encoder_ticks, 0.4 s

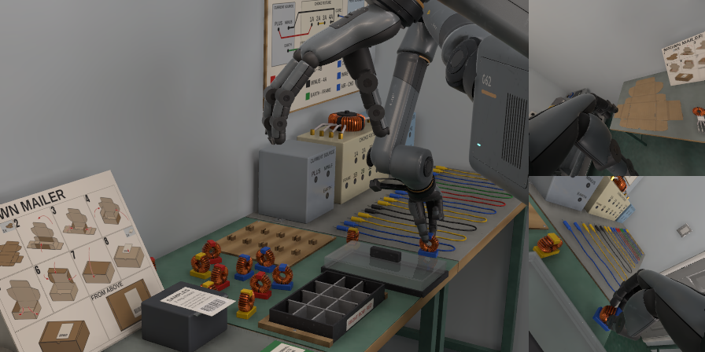R joints 25 115 -92 134 -127 69 -18, 72 -460 78, -19 5 -98, -48 -88 5, 15, tips 16 31 123, 25 62 124, 6 62 124, -13 41 59. L joints 19 90 17 123 87 -90 38, 494 351 503, 0 0 -100, -100 0 0, 96, tips 17 13 122, 29 -106 123, 6 -107 125, -18 -107 121. Torso joints 737. Base. Camera 690 1203 687, -14 -95 -27, -99 14 1
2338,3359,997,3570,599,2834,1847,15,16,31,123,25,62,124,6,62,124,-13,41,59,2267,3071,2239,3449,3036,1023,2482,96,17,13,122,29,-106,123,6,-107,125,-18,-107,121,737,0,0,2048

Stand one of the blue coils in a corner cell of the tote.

2415,3400,1068,3539,880,2911,1849,1,20,55,114,24,50,120,6,52,119,-13,42,57,2275,3077,2229,3449,3039,1027,2485,96,17,13,122,29,-106,123,6,-107,125,-18,-107,121,737,0,0,2048
